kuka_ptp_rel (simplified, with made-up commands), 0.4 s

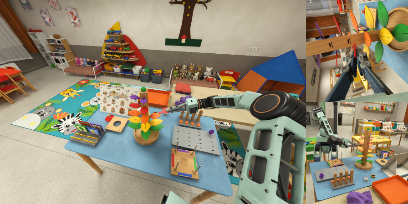R joints 6 58 28 80 46 78 -46, 476 348 301, -47 83 -31, 27 -20 -94, 3. Torso joints 388. Base. Camera -8 180 794, 65 40 -64, 52 -85 0

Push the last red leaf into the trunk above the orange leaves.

PTP_REL {A1 -0.49, A2 0.47, A3 1.92, A4 2.49, A5 5.25, A6 -3.01, A7 3.20}
GRIP(0.0)
